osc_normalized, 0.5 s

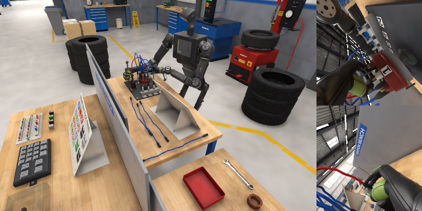R 572 -225 982, -3 99 13, 100 2 8, 8, tips 16 35 124, 24 58 126, 4 59 124, -10 43 56, -22 42 51. L 447 -175 980, 97 -23 -5, 23 97 3, 13, tips 12 -34 123, 22 -63 125, 5 -61 125, -10 -42 60, -22 -40 55. Base. Camera 1420 996 1708, -57 -58 -59, -71 70 0

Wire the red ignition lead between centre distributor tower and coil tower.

[-0.025, 0.007, -0.068, 0.000, 0.000, 0.000, 1.00, 0.003, 0.017, -0.011, 0.000, -0.006, -0.006, 0.001, 0.001, 0.012, 0.000, 0.000, 0.000, -0.007, 0.005, -0.004, -0.002, 0.002, 0.047, 0.000, 0.000, 0.000, 0.45, 0.005, 0.009, 0.003, 0.005, -0.002, 0.000, 0.005, -0.012, 0.006, 0.001, 0.003, 0.012, 0.001, -0.003, 0.006, 0.000, 0.000, 0.000]
